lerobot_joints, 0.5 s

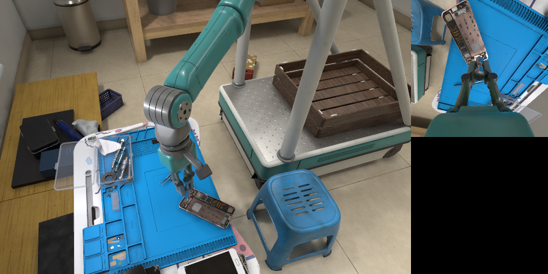R joints -43 38 38 8 -73 -74, 782 498 78, -6 13 -99, 91 42 0, 14. Camera 859 895 673, -21 -66 -72, -95 30 1
{"j1.pos": -43.3, "j2.pos": 38.1, "j3.pos": 37.9, "j4.pos": 8.2, "j5.pos": -73.4, "j6.pos": -73.5, "grip.pos": 15}

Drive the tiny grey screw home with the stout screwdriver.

{"j1.pos": -44.1, "j2.pos": 34.7, "j3.pos": 43.9, "j4.pos": 6.3, "j5.pos": -73.0, "j6.pos": -49.4, "grip.pos": 5}
